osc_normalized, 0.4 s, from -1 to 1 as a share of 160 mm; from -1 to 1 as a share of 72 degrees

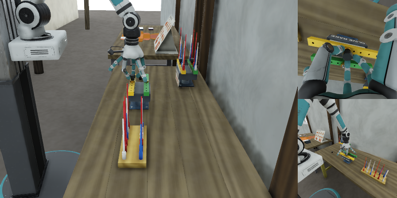R 488 -121 154, 0 0 -100, 77 64 0, 34, tips 0 -25 147, 113 -37 129, 15 20 147, -14 20 146, -113 -36 129. Base. Camera 361 -1269 561, 16 89 -42, 98 -17 2

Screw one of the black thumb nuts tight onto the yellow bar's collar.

[0.003, -0.003, 0.002, 0.001, 0.002, 0.620, 0.58, 0.000, 0.000, 0.000, 0.000, 0.000, 0.000, 0.000, 0.000, 0.000, 0.000, 0.000, 0.000, 0.000, 0.000, 0.000, 0.000, 0.000, 0.000]
